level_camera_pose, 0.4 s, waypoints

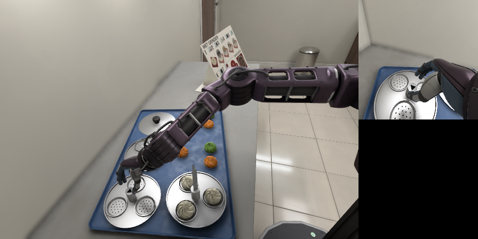R -195 480 325, -27 92 -28, -78 -4 63, 40, tips 13 13 104, 20 66 105, 5 66 105, -8 34 56, -18 33 50. Base. Camera 555, -6 61 79, 100 9 0
R451620331473592472422496563040t500500500i500500500m500500500r500500500l500500500 B500500500

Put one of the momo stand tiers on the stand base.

R451623331473592472422496563040t500502500i500498500m500498500 B500499500
